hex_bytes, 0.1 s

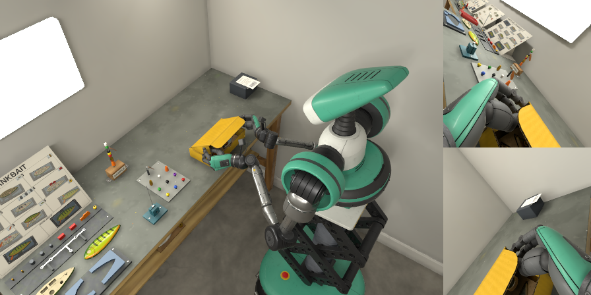R 34 1136 1232, -91 26 33, 34 0 94, 0, tips 18 42 124, 25 55 126, 2 54 125, -10 43 56, -22 42 51. L -107 1135 1043, -56 23 79, 82 1 57, 3, tips 17 -36 124, 26 -54 126, 1 -53 125, -10 -43 56, -22 -42 51. Base. Camera 1230, -3 73 68, 100 4 0

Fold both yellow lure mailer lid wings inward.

800800800800800800FFF80080080080080080080181980D800800800800800800800800800800800800E997F98298007FE7B47FF8087D3800800800800800800800800800800
